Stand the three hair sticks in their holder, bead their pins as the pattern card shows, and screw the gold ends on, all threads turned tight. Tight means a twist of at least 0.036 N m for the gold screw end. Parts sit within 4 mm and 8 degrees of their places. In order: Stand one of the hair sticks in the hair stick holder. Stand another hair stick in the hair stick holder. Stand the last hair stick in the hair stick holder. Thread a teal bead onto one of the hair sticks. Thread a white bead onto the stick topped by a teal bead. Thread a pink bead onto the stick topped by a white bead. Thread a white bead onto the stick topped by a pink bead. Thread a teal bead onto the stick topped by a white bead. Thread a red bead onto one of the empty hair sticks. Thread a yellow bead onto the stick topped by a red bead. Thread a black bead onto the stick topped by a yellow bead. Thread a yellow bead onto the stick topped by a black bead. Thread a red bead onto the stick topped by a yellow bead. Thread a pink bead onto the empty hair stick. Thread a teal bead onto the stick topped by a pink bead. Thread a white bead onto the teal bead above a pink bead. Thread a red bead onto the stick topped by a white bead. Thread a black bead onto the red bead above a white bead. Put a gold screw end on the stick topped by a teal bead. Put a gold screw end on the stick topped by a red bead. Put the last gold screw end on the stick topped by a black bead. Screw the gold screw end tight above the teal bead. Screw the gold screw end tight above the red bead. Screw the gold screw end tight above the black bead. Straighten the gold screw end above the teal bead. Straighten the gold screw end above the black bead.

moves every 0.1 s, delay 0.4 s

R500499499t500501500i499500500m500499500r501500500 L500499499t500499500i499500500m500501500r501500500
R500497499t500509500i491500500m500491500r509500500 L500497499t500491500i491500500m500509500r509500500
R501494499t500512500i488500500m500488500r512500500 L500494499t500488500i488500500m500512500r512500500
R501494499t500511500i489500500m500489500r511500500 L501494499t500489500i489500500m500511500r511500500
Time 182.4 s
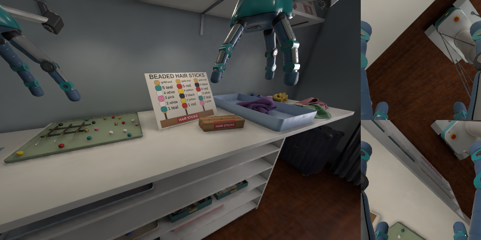C524 R533504311500600500409500458126t500427623i572500623m500572623r428500623e605460316 L443510290500600499591500541126t500573623i573500623m500427623r427500623e386465246 E475523

Rt500508499i490500499m500490499r510500499 L501496499t500492500i489500500m500511500r511500500
Rt500506500i489500500m500489500r511500500 Lt500494500i489500500m500511500r511500500
Rt500505500i489500500m500489500r511500500 Lt500495500i489500500m500511500r511500500
R500498499t500505500i488500500m500488500r512500500 Lt500495500i489500500m500511500r511500500
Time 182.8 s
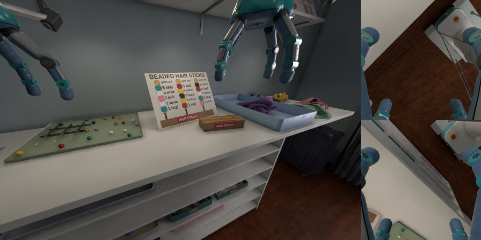C524 R533502311501600500409500458111t500437624i562500624m500562624r438500624e605459316 L443509290500600499591500541112t500563623i563500624m500437624r437500624e386464246 E475523

Rt500507500i489500500m500489500r511500500 Lt500494500i489500500m500511500r511500500
Rt500508500i489500500m500489500r511500500 Lt500492500i489500500m500511500r511500500
R500497499t500509500i488500500m500488500r512500500 L500498499t500491500i488500500m500512500r512500500
Rt500508500i488500500m500488500r512500500 Lt500491500i488500500m500512500r512500500
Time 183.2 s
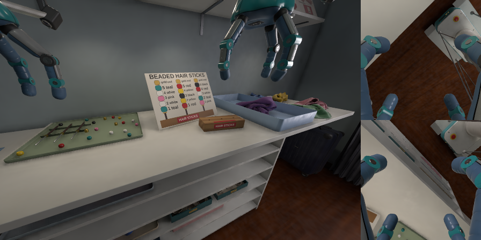C524 R533502311501600500409500458091t500445623i550500623m500550623r450500623e605459316 L443509290500600499591500542092t500555624i550500623m500450623r450500623e386464246 E475523

Rt500509500i487500500m500487500r513500500 Lt500491500i487500500m500513500r513500500
Rt500512500i487500500m500487500r513500500 L501498499t500488500i487500500m500513500r513500500
Rt500512500i494500500m500494500r506500500 Lt500488500i487500500m500513500r513500500
Rt500512500i494500500m500494500r506500500 Lt500487499i494500499m500506499r506500499
